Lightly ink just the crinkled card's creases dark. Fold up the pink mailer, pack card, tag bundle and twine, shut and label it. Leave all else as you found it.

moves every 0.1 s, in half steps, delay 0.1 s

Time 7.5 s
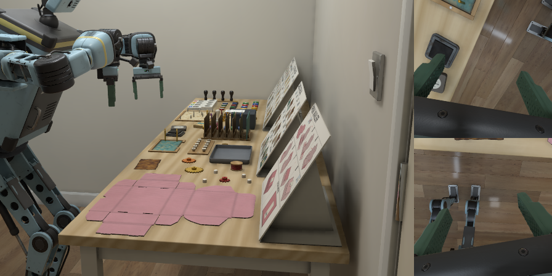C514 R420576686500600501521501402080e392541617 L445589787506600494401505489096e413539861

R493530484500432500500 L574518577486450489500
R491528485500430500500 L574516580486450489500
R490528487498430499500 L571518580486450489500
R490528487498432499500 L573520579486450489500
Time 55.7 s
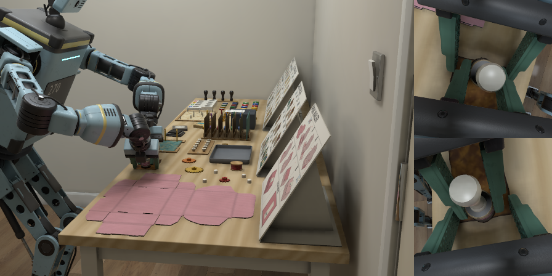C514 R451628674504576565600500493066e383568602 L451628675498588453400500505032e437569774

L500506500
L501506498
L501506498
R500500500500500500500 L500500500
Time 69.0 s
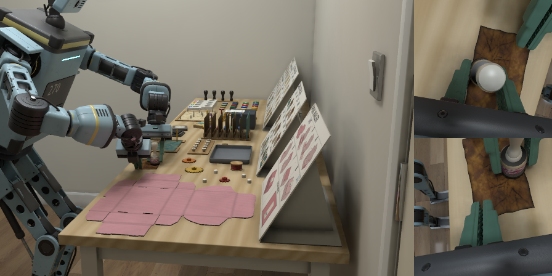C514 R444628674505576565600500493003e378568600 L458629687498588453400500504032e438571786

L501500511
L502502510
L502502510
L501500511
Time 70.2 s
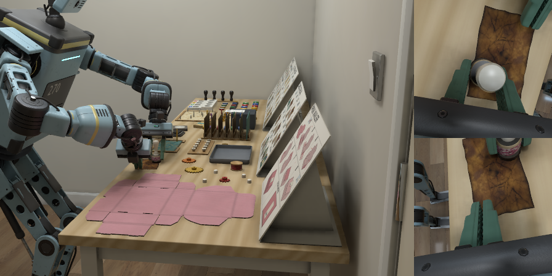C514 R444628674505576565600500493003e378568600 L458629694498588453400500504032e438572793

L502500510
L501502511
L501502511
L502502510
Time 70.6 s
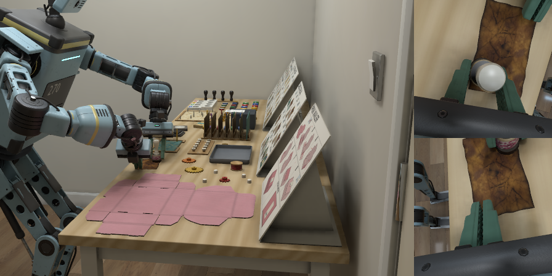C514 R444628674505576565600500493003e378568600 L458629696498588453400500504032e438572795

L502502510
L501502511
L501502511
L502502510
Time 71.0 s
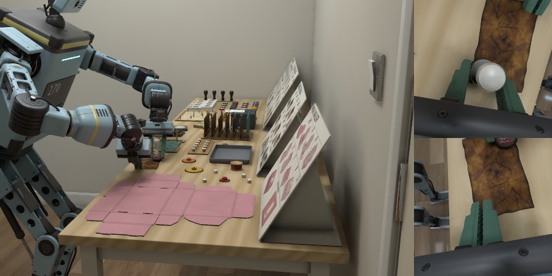C514 R444628674505576565600500493003e378568600 L458629699498588453400500504032e438572797

L502502510
L501500511
L503502513
L502502510
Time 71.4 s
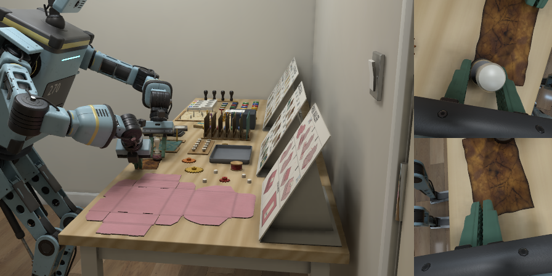C514 R444628674505576565600500493003e378568600 L458629701498588453400500504032e438572800

L502500510
L501500511
L502502507
hold
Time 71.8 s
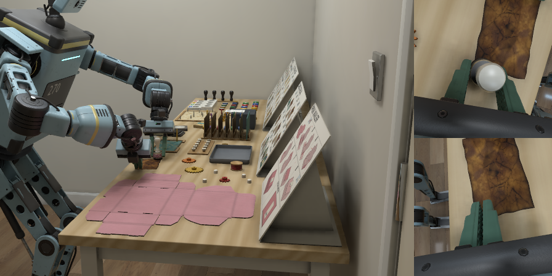C514 R444628674505576565600500493003e378568600 L459629704498588453400500504032e438572802

L502500501
hold
hold
L501502498
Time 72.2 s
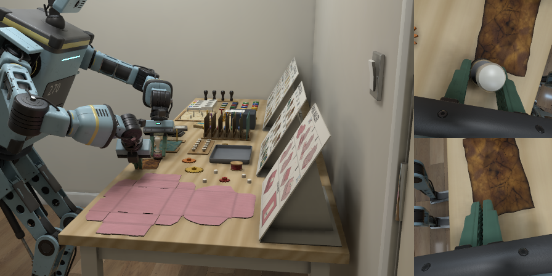C514 R444628674505576565600500493003e378568600 L459629704498588453400500504032e438572802

R500502500 L500482497
R500486500e501486496 L498450496
R508478499 L488442477
R525484497 L465466444
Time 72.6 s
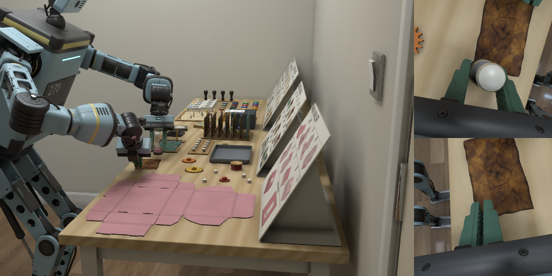C514 R445626675504576565600500493004e379567599 L459622703498588453400500504032e439570803

R537494496 L463490437502502501500
R544496497 L481498467
R542496498
R541496500
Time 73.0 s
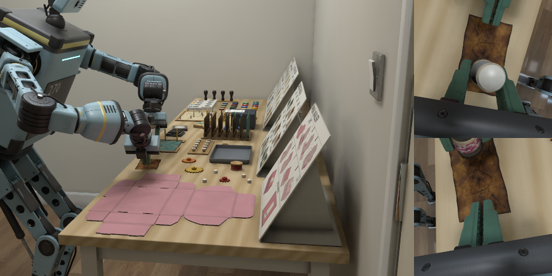C514 R453624674504576565600500493004e383567602 L453619694497589454400500505032e440568794

R530502498 L500500500
R514516498
R503522500 L488500477
R500516500 L465500441e497498446
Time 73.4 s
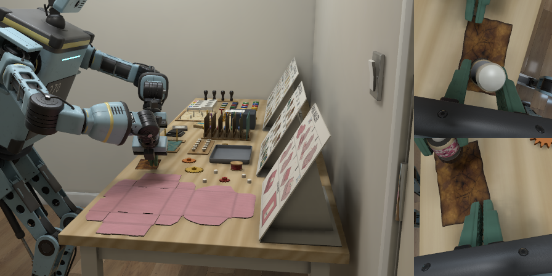C514 R458626674504576565600500493004e388569606 L452619692497588453400499505032e440568792

R498510499 L456508421e492500427
R498510499 L466522424e487508430
R500508500 L481536444
L493540464
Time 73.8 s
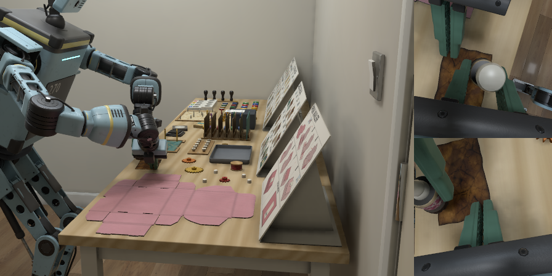C514 R458627673505576565600500493004e387570606 L445623678497589454400499505032e438569780

L499534479498500499500
L499524492
L500512497
hold
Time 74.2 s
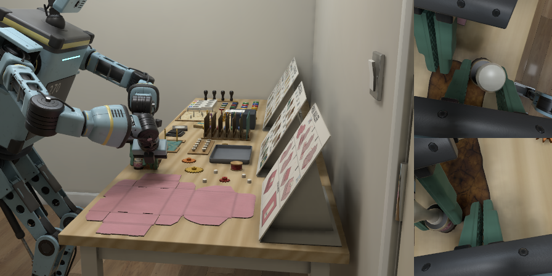C514 R458627673505576565600500493004e388570606 L445629674498588453400500505032e435572775

hold
R500508500
R500512500
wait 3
L502502501
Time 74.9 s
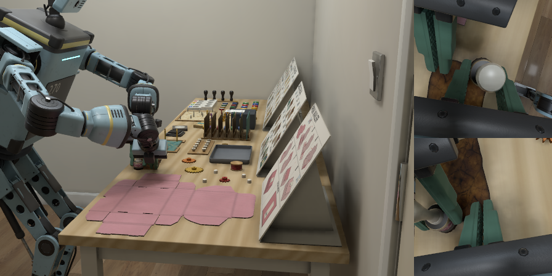C514 R458627673505576565600500493004e387570606 L445629674498588453400500505032e435572775

L502502504
L501502506
L501502506
L502502504
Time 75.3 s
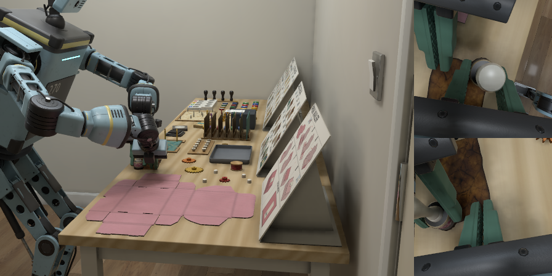C514 R458627673505576565600500493004e387570606 L445629675498588453400500505032e435573775

L501502506
L502502507
L504502508
L502500510
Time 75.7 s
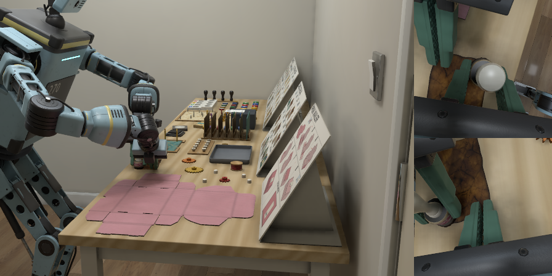C514 R458627673505576565600500493004e387570606 L445629676498588453400500505032e436573777

L500500510
L502502510
L504502511
L502502510
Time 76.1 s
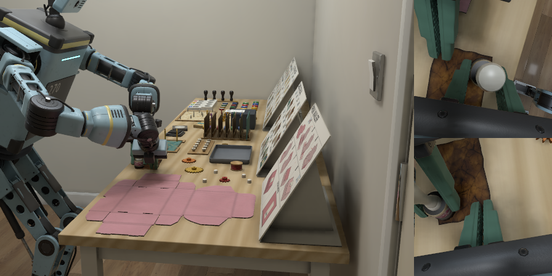C514 R458627673505576565600500493004e387570606 L445629678497588453400500505032e436573779

L502502510
L501502511
L501500511
L501502511
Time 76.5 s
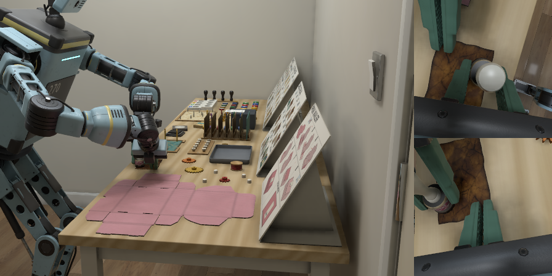C514 R458627673505576565600500493004e387570606 L445629681498588453400500505032e436573781

L502502510
L502500510
L502502510
L502502510
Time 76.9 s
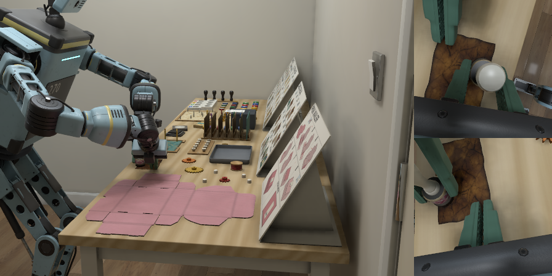C514 R458627673505576565600500493004e387570606 L445629683498588453400500505032e437573784

L501502511
L501502511
L502502510
L502502510
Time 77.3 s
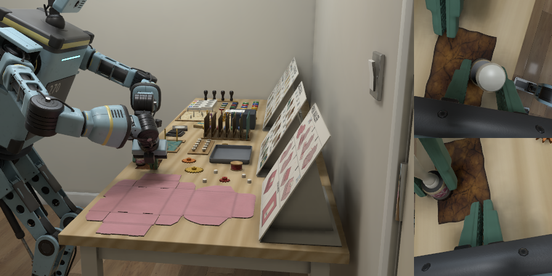C514 R458627673505576565600500493004e387570606 L445629686498588453400500505032e437573787

L501502511
L501502511
L501502511
L502502510
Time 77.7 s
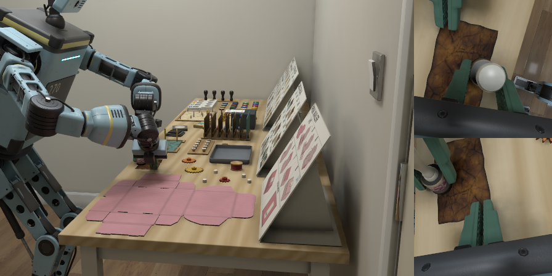C514 R458627673505576565600500493004e387570606 L445629688498588453400500505032e437574789

L502502510
L501502511
L501502511
L502500510
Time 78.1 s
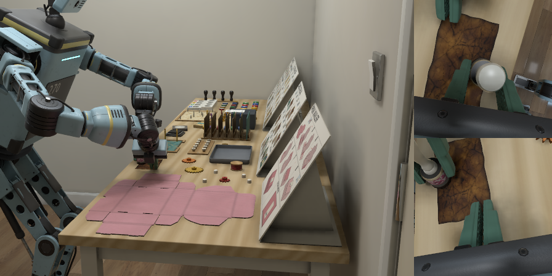C514 R458627673505576565600500493004e387570606 L445629690498588453400500505032e437574791

L502500510
L504502511
L501502511
L501500511
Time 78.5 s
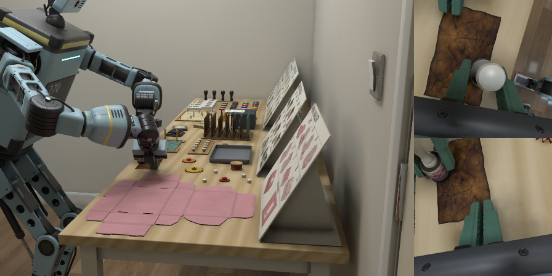C514 R458627673505576565600500493004e387570606 L446629693498588453400500505032e437574793

L502502510
L502502510
L501500511
L501500511
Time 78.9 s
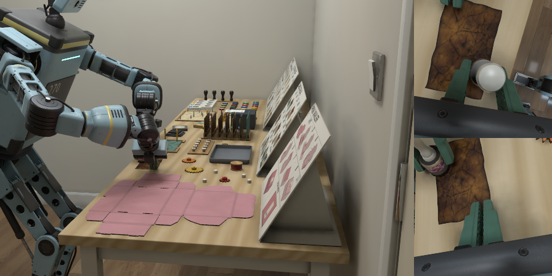C514 R458627673505576565600500493004e387570606 L446629695498588453400500505032e437574796

L502502510
L502502510
L502500510
L502502510
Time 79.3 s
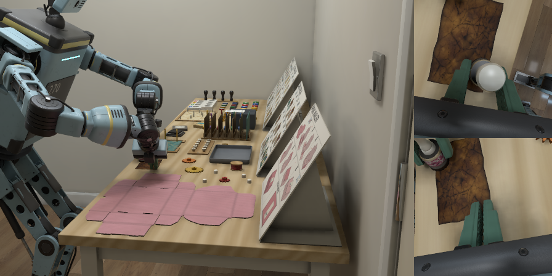C514 R458627673505576565600500493004e387570606 L446629697498588453400500505032e437574798

L502502510
L501500511
L501502511
L502502510
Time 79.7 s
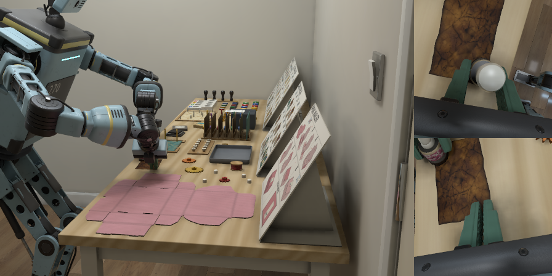C514 R458627673505576565600500493004e387570606 L446629700498588453400500505032e437574800

L502500510
L501500511
L502502510
L502502510
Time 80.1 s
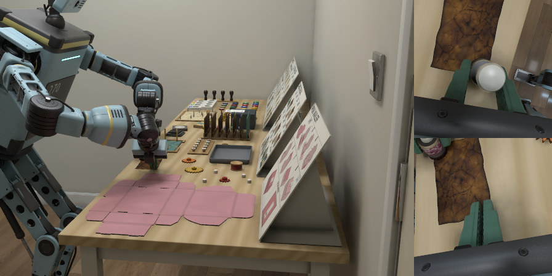C514 R458627673505576565600500493004e387570606 L446629702498588453400500505032e437574803

L501500511
L501502511
L502502507
hold
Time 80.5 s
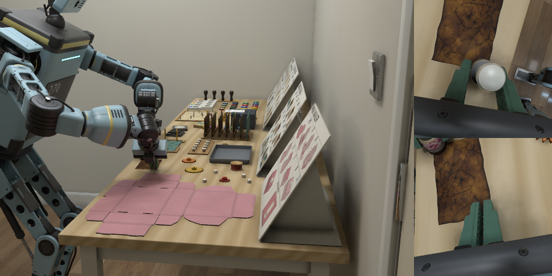C514 R458627673505576565600500493004e387570606 L446629704498588453400500505032e437574805

hold
hold
L503464503
R500508500497500500540 L508428506
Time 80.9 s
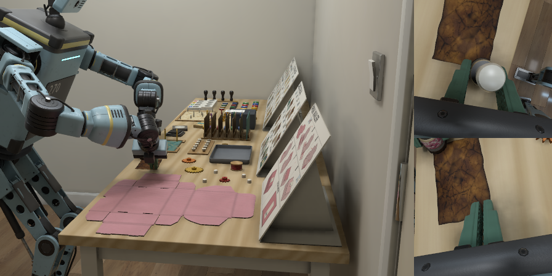C514 R458627673505576565600500493004e387570606 L446628705497588453400500505032e437574805

R498486499496500502540 L528414520
R495458496492500501540e502468488 L543424532
R488432493473500501540e507442482 L533452526
R476424486452500502527 L511484509
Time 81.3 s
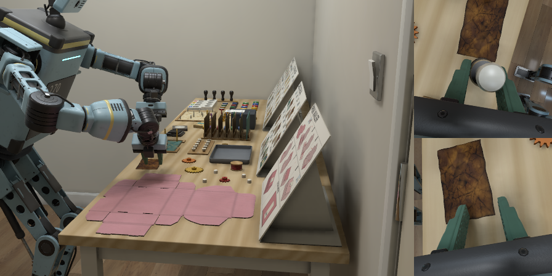C514 R457622673504579561600500493046e388567605 L453611709498588453400500505032e439565809

R472422480443500503500
R475426477446502503500
R483454486465502502500
hold
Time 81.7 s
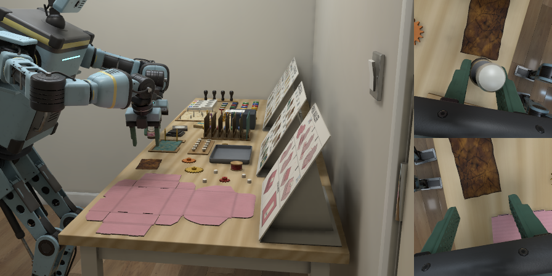C514 R451606669503596527600499493066e392553603 L453610710498588453400500505032e439564810

hold
hold
R500528510523498500500
R498556519547496499500
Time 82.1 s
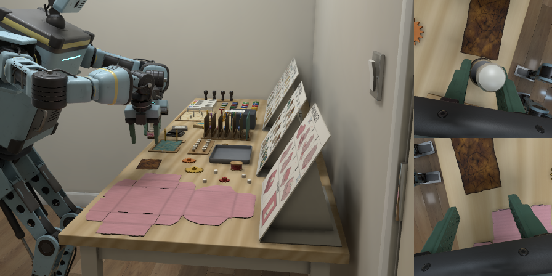C514 R451606669502596527600499493066e393552604 L453610710498588453400500505032e439564810

R496568517552498499500
R497562516548500498500 L501502493
R498556512535500498500e476538498 L506518467
R499550507522500498500 L513534436
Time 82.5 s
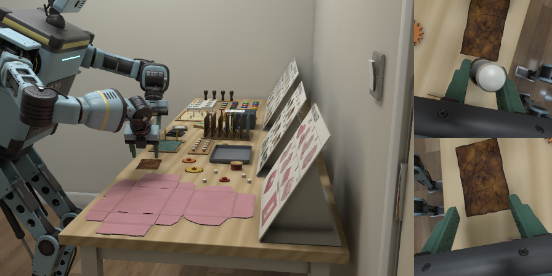C514 R450619673502581559600501494066e385563601 L453611708498588453400500505032e440564810

R499540504511500499500 L515540420500502500500
R499530502 L517540419e498512416
R500518500 L517540421e494510418
R500512500 L514540429
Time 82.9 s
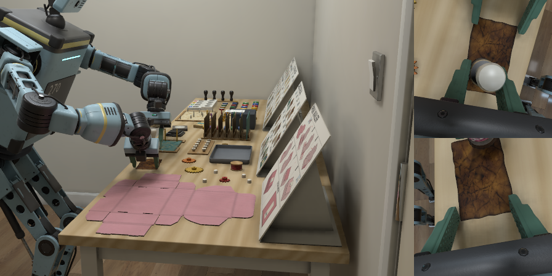C514 R451627674503576565600501494066e383568602 L457620691496588453400499506032e440568793

R500510500 L508540452
R500512500 L503536477
L503526493
L503516500
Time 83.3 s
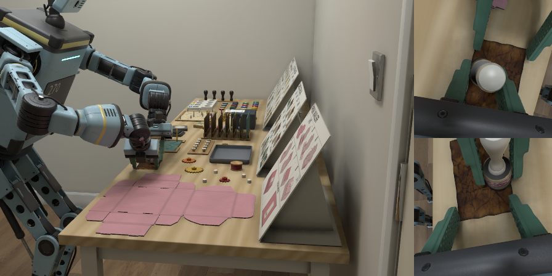C514 R451628674504576565600500494066e383568602 L458628683497588453400500506032e437571781

L503506500
hold
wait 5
L503502500
hold
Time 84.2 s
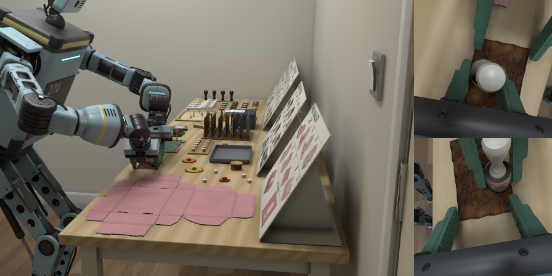C514 R451628674504576565600500494066e383568602 L458629683497588453400500506032e437572781

hold
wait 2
L502500501
L503500503
L502500504
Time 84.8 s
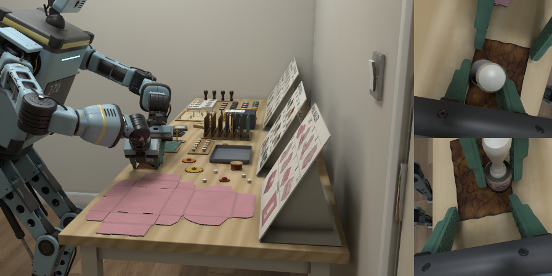C514 R451628674504576565600500494066e383568602 L458629683497588453400500506032e437572781

L502502504
L502502504
L502500504
L502500507
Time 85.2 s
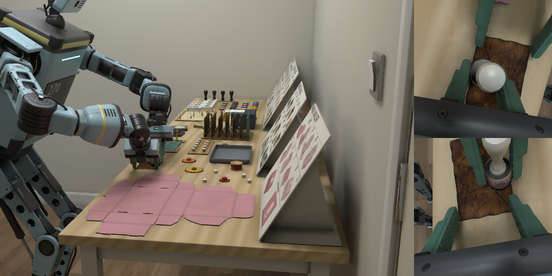C514 R451628674504576565600500494066e383568602 L458629684497588453400500506032e437572782

L502502507
L502502504
L502502504
L501500506
